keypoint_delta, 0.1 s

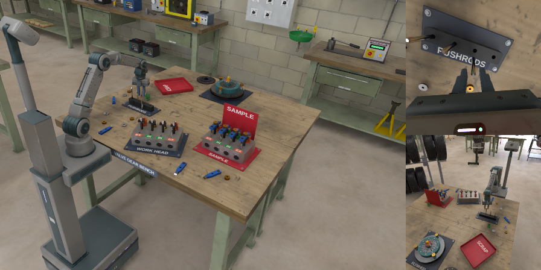R -372 954 1927, -1 100 -1, 99 0 -16, 24. Base. Camera 2050, 3 55 83, 100 -6 0

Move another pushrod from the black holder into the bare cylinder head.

R500504499500500501500500501 B500500500
